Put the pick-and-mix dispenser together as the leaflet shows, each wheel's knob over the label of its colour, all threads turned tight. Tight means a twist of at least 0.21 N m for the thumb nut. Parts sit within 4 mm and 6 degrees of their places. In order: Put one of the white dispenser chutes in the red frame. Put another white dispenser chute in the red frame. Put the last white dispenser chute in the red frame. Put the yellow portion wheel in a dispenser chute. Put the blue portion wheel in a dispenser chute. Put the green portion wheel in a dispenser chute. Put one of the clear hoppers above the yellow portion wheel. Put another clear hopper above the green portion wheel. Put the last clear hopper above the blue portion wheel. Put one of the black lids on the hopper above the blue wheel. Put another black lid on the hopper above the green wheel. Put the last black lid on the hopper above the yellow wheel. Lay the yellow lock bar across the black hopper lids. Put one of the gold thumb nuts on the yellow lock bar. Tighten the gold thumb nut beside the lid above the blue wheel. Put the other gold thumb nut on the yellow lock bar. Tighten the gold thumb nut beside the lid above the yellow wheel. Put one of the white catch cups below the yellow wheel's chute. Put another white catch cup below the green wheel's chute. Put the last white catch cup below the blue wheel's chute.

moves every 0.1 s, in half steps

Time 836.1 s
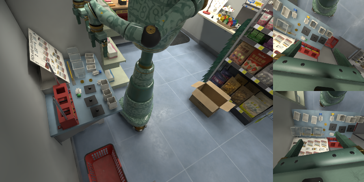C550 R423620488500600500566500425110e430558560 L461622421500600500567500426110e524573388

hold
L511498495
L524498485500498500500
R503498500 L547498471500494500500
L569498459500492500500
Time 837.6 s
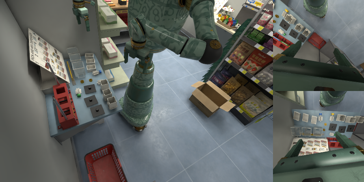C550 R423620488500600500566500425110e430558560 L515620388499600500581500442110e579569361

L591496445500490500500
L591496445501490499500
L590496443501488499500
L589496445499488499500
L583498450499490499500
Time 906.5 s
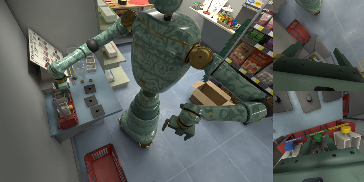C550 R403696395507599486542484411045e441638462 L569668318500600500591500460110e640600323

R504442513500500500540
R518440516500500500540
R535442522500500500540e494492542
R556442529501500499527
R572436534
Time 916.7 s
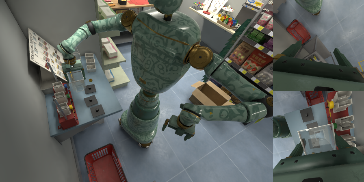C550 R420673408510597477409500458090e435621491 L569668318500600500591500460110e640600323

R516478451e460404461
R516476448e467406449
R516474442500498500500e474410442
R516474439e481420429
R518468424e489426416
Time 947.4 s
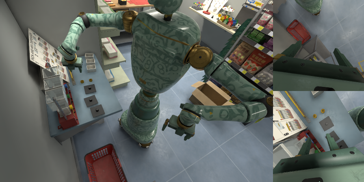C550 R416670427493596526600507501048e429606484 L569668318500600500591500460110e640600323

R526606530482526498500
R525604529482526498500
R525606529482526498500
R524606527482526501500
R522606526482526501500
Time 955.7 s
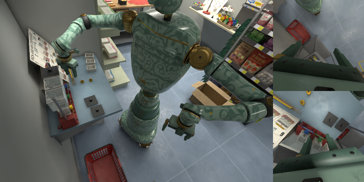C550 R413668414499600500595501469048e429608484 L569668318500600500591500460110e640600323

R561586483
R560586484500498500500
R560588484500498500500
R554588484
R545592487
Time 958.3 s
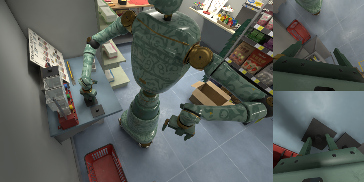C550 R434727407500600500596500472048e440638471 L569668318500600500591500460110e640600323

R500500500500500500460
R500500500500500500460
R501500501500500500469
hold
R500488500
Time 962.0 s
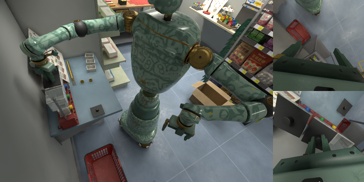C550 R392655390500600499595500467021e429605452 L569668318500600500591500460110e640600323

R501516501
R500510500
hold
hold
R500502500501500501522
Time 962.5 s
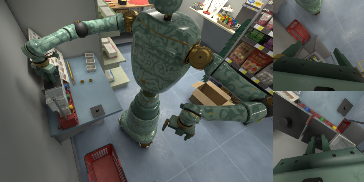C550 R392657390500600499595500467021e429606452 L569668318500600500591500460110e640600323

hold
hold
hold
R501488501
R500472503
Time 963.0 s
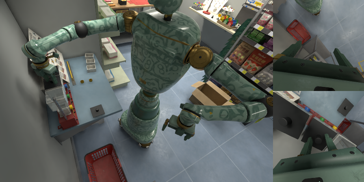C550 R392657390500600500595500467043e429606452 L569668318500600500591500460110e640600323

R504456504
R513448507
R535452513
R565470524
R583504525501500499505
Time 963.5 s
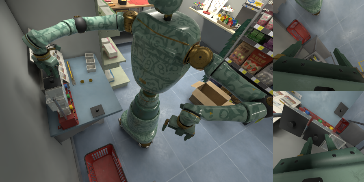C550 R399646392499600500594501467043e427601459 L569668318500600500591500460110e640600323

R589538517
R582564501
R574580493
R567586488
R564586488
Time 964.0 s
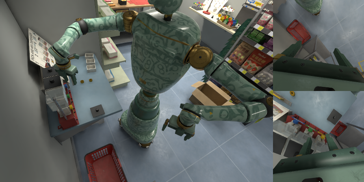C550 R419662393499600500594501467048e428609464 L569668318500600500591500460110e640600323

R562588487
R561588485
R560586484
R561586485
R560586487
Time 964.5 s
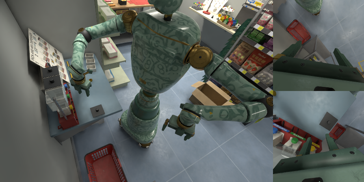C550 R435686389500600501594501467048e432621460 L569668318500600500591500460110e640600323

R557590487
R554592487
R547592488
R537586492
R526574495
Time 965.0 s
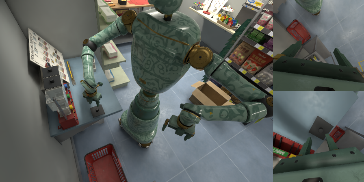C550 R448710386500600501594501467048e439635454 L569668318500600500591500460110e640600323

R514556497
R506536500
R501520501
R500508500
hold
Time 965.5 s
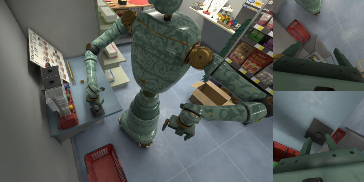C550 R450719385499600501594501467048e443639452 L569668318500600500591500460110e640600323

hold
hold
R500500500
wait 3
R500510500
R499522499497498500500
R500530500
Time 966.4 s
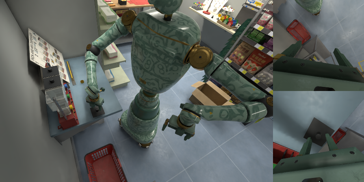C550 R450722385500600500595500468048e444640452 L569668318500600500591500460110e640600323

R499530501
R500524500
R501516499
R500508500
hold
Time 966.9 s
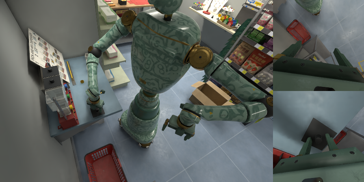C550 R450727385500600500595500468048e446643451 L569668318500600500591500460110e640600323

hold
hold
R500500500500500500460
R500500500500500500460
R500500500500500500460
R500498500500500500479
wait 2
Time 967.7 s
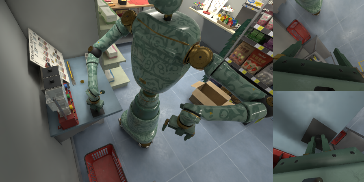C550 R450727385500600500595500468021e446643451 L569668318500600500591500460110e640600323

R501490501
R500472503
R499448501
R497426500
R496406499
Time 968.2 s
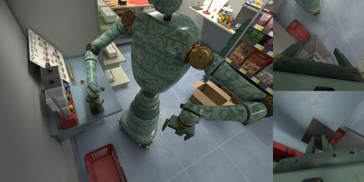C550 R450718385499600499595500468021e442639453 L569668318500600500591500460110e640600323

R492394497
R486388497
R479392495
R472390494
R468392492
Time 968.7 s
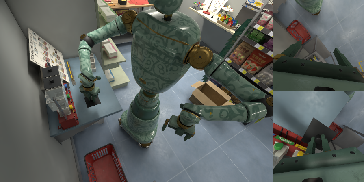C550 R445690384499600499595500468021e434625455 L569668318500600500591500460110e640600323

R462392492501502499500
R461396491
R453396489
R451400487
R439408481
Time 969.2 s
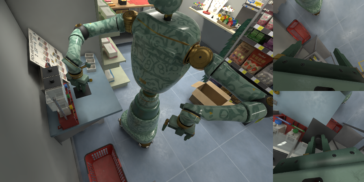C550 R434662381500600499594500467021e429610454 L569668318500600500591500460110e640600323

R430422473
R416442465
R406464458
R407484459
R421500462
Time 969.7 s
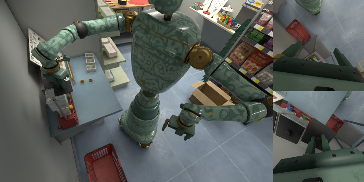C550 R413649372502600500595498467021e432602441 L569668318500600500591500460110e640600323

R440506472
R462508481
R480504491
R492502497500500503500
hold
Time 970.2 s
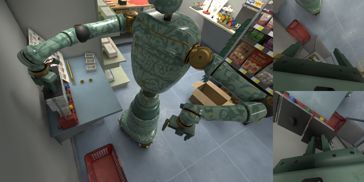C550 R403650368500600500594499467021e435601432 L569668318500600500591500460110e640600323

hold
hold
hold
R500512500
R501524499
R501528499501498501500
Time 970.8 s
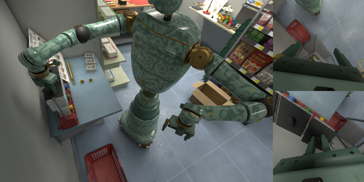C550 R403653367500600500595500467021e436602432 L569668318500600500591500460110e640600323

R501524501
R501520501
R499516501
hold
hold
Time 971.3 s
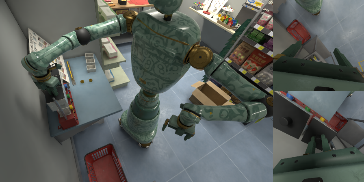C550 R403658367500600500595500468021e436605432 L569668318500600500591500460110e640600323

R500504503500500500522
hold
hold
hold
R501498499
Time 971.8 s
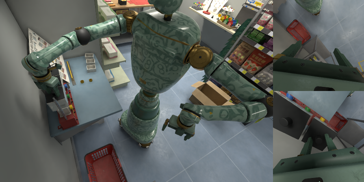C550 R403658367500600500595500468043e436605432 L569668318500600500591500460110e640600323

R500482500
R503462503
R517452509
R537456518500496503500
R559474535500490503500
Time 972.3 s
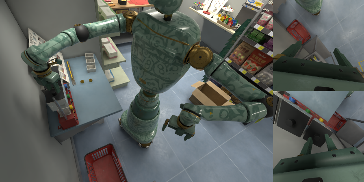C550 R407650369499600500595501469043e434602436 L569668318500600500591500460110e640600323

R577492551500486503500
R578512572500482503500
R564524586500480503479
R532534597503480503500
R503542603503480503500
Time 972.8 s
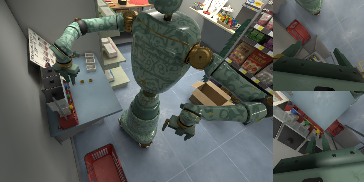C550 R422653387494600499599506484022e428605460 L569668318500600500591500460110e640600323

R474548600501482501500
R460550597500484503500
R453548593500486503500
R452548591500486503500
R452548588500484503500
